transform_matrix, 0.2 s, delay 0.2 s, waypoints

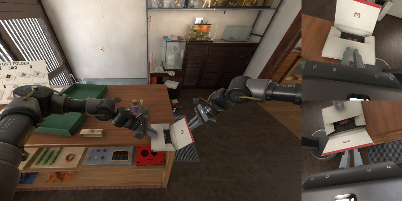R 557 -127 74, -9 49 -87, 98 19 0, 13. L 506 55 33, 14 -76 -64, -98 -18 0, 13. Base. Camera 134 14 553, 78 13 -62, 17 -99 0
right matrix: -0.164 0.982 -0.091 0.557 0.850 0.188 0.491 -0.127 0.500 0.003 -0.866 0.074; gripper: 0.013
left matrix: 0.118 -0.983 0.142 0.506 -0.625 -0.185 -0.758 0.055 0.771 0.000 -0.636 0.033; gripper: 0.013
base: 0.000 0.000 0.000

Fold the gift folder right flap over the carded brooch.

right matrix: -0.155 0.984 -0.090 0.566 0.850 0.180 0.496 -0.057 0.504 0.000 -0.864 0.103
left matrix: 0.122 -0.983 0.139 0.507 -0.637 -0.185 -0.748 0.056 0.761 0.002 -0.649 0.030
